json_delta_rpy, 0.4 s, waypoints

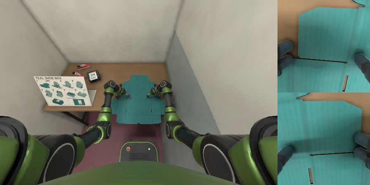R 591 -149 19, 11 0 -99, 1 -100 0, 91, tips 0 -55 145, 12 53 146, -12 53 146. L 591 160 18, 11 -1 -99, 0 -100 1, 90, tips 0 54 145, 12 -53 147, -12 -54 146. Base. Head 0 57. Camera 106 -1 857, 54 0 -84, 0 -100 0

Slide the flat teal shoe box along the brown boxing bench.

{"right": {"position": {"x": 22.0, "y": -2.6, "z": -1.4}, "rotation": {"roll": -0.1, "pitch": 0.1, "yaw": -0.2}, "grip": 0.70, "thumb": {"thumb_x": 0.0, "thumb_y": 1.9, "thumb_z": 1.0}, "index": {"index_x": 0.0, "index_y": 0.8, "index_z": 0.6}, "middle": {"middle_x": 0.0, "middle_y": -1.9, "middle_z": 0.9}}, "left": {"position": {"x": 22.1, "y": -1.6, "z": -2.7}, "rotation": {"roll": 0.7, "pitch": 0.4, "yaw": 0.3}, "thumb": {"thumb_x": 0.0, "thumb_y": 0.5, "thumb_z": 0.1}, "index": {"index_x": 0.0, "index_y": -0.1, "index_z": -0.1}, "middle": {"middle_x": 0.0, "middle_y": 0.7, "middle_z": 0.3}}, "base": {"forward": -19.7, "left": 3.0, "turn_left": 0.0}}
